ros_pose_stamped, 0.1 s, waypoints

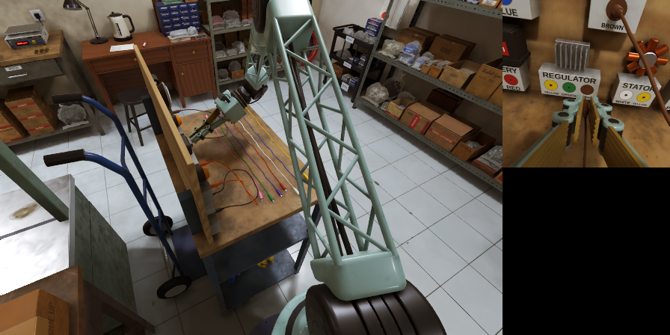R 887 20 924, 0 87 -50, 100 0 0, 11. Camera 51 173 1585, 61 -31 -73, -46 -89 0
pose: {position: {x: 0.8872, y: 0.0200, z: 0.9244}, orientation: {x: -0.614, y: -0.610, z: -0.354, w: 0.354}}
gripper: {position: 0.0105}

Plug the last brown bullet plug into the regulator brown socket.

pose: {position: {x: 0.8862, y: 0.0311, z: 0.9256}, orientation: {x: -0.633, y: -0.592, z: -0.366, w: 0.341}}
gripper: {position: 0.0004}
